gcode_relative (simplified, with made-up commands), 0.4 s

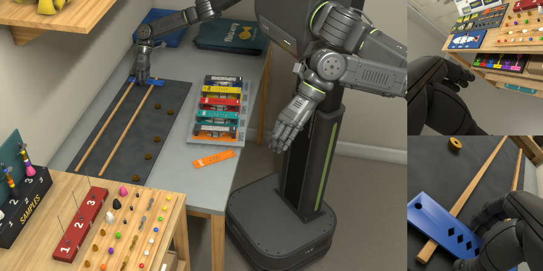R 403 -513 842, 1 3 -100, 69 72 2, 36, tips 13 13 105, 20 61 105, 5 61 106, -8 34 56, -18 33 50. L 381 389 1207, 0 0 -100, -99 -17 0, 81, tips 13 10 103, 18 -89 104, 3 -90 105, -11 -90 102, -24 -88 86. Base. Camera 958 1016 1963, -35 -65 -67, -87 49 -2

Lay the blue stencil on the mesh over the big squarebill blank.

T1 G91 G1 X0.0 Y0.0 Z0.0 A0.0 B0.0 C0.0 S19.1
T1 M100 (thumb) 0.9 10.3 -1.8
T1 M100 (index) -1.0 -2.0 -0.8
T1 M100 (middle) 0.0 -2.5 -1.3
T1 M100 (ring) 0.0 -0.1 -2.6
T1 M100 (little) 0.8 0.0 -2.0
